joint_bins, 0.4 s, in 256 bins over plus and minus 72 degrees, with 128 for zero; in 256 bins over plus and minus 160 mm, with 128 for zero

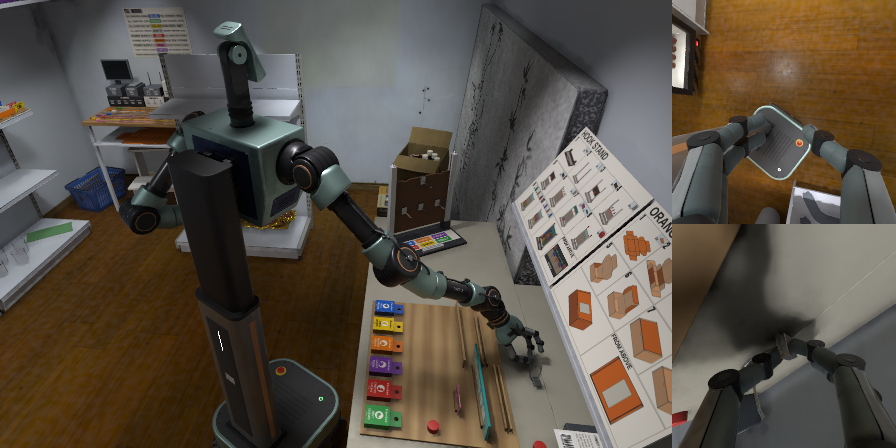R joints -1 47 45 10 -36 14, 333 -805 831, 15 -65 -75, 92 -18 34, 17, tips 0 -9 145, 12 13 145, -12 38 147. L joints -54 10 133 0 -98 -142, 52 292 871, -34 14 -93, 82 52 -22, 39, tips 0 29 146, 12 -28 146, -12 -28 147. Torso joints 843. Base. Camera -674 -911 1878, 65 53 -55, 62 -79 -3

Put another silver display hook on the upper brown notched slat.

127 129 130 129 127 128 3 128 128 128 128 128 128 128 128 128 128 128 128 128 128 128 80 128 128 128 128 128 128 128 128 128 128 128 128 128
